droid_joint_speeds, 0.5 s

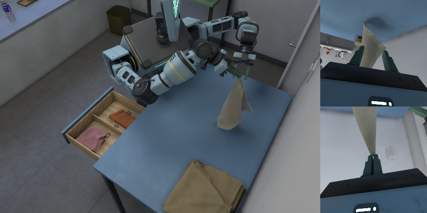R joints 137 8 -58 78 -107 77 -155, 601 84 1199, 57 59 -58, -72 69 -1, 3. L joints 140 78 -88 123 107 -51 -6, 504 249 1018, 50 -61 -61, 78 63 1, 51. Torso joints 308. Base. Camera 1080 -635 1962, -53 34 -77, 56 83 -3

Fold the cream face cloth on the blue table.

[-0.05, 0.11, 0.06, 0.18, 0.10, 0.02, -0.03, 0.99, -0.11, -0.10, 0.05, -0.25, 0.38, -0.08, -0.59, 0.53, 0.000, 0.000, 0.000, 0.000]
